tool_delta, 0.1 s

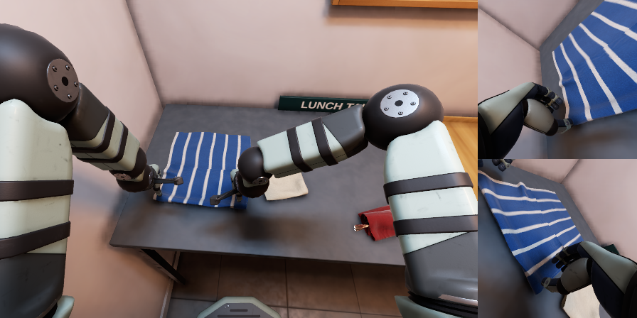R -4 589 324, -1 99 -10, -19 10 98, 30, tips 13 18 105, 18 61 105, 3 61 105, -10 61 102. L -241 590 342, 0 100 -9, 30 -9 -95, 31, tips 13 -18 105, 17 -62 105, 3 -61 105, -10 -61 102. Base. Head 0 53. Camera 652, 0 80 61, 100 0 0

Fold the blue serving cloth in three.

R500499523501500501514t500492500i500508500m500508500r500508500 L505497522500500500514t500508500i500493500m500492500r500492500 B500500500
